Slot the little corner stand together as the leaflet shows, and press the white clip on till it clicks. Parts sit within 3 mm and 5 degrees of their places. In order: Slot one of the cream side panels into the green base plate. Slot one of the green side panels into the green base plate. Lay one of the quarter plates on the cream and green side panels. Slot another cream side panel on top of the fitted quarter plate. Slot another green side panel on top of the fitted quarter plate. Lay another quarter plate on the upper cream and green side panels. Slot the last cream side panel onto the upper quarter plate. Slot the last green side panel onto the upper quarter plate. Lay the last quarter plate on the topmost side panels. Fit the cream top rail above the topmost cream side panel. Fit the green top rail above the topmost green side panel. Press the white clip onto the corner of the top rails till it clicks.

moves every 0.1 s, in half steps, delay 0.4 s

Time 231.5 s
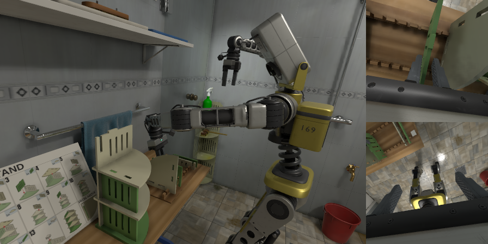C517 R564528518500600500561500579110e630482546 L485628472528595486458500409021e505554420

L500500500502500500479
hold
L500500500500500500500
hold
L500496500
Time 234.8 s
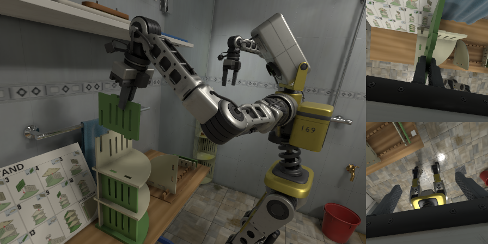C517 R564528518500600500561500579110e630483546 L459540388471594516546499589007e527536359

hold
hold
L502516502
L502532504
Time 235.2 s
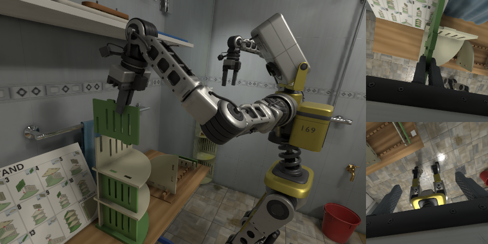C517 R565528518500600500561500579110e630483546 L459542387472595514544500590007e526535360

L502546502
L500552500
L500554498
L500548500
L502536500
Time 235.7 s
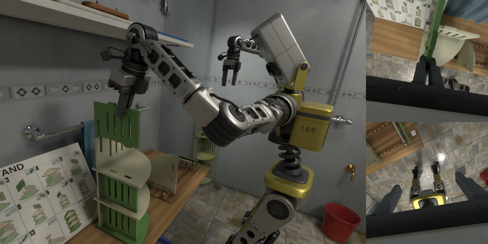C517 R565528518500600500561500579110e630483546 L459546387472595514544500590007e529537357

L502524500
L500512500
hold
hold
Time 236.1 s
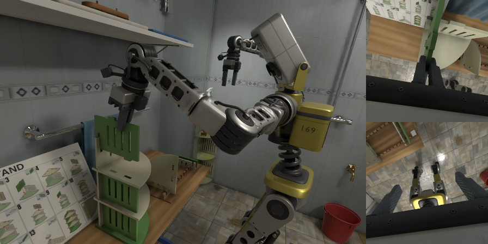C517 R564528518500600500561500579110e630483546 L460557387472595514544500590007e533539354

hold
L500522500
L500544500
L500550500
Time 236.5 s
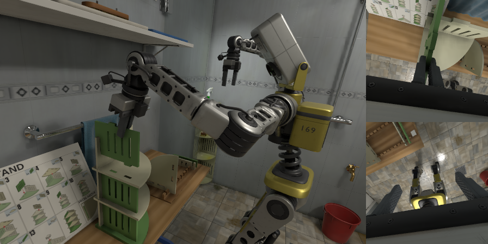C517 R564528518500600500561500579110e630483546 L460560387472595514544500590007e534540353

L500542500
L500532500
L502522500
L502512500
